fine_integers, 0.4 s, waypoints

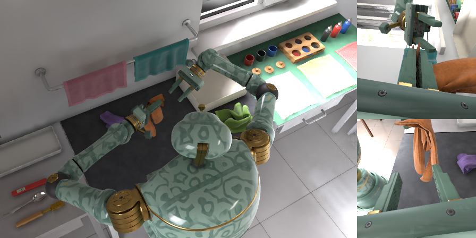R 478 -171 279, -21 86 -47, 96 26 5, 48. L 451 -73 309, 27 -96 5, 17 -1 -98, 4. Base. Camera -289 329 1451, 46 -32 -83, -49 -87 6
47807,-17080,27884,-12940,-17475,-8373,4764,45149,-7281,30885,-1016,19657,-20281,435,0,0,0

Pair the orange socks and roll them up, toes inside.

47875,-16533,23666,-12099,-15925,-8695,4364,45140,-7279,30889,-1021,19631,-20311,334,-2,13,3
